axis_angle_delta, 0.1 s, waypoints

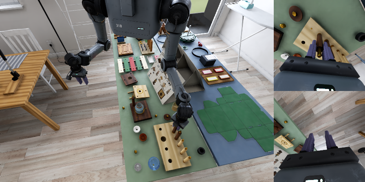R 299 -328 281, 0 0 -100, 21 -98 0, 38. L 352 406 132, 0 0 -100, 49 87 0, 24. Base. Camera 767 295 974, -58 -24 -78, -34 94 -3

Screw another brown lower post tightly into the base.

right position: 0.0 -0.1 0.1; rotation: 0.34 -0.42 -0.84 0.3
left position: 0.0 -0.2 3.8; rotation: 0.93 -0.37 -0.05 0.5; gripper: 0.0
base: 0.0 0.0 0.0
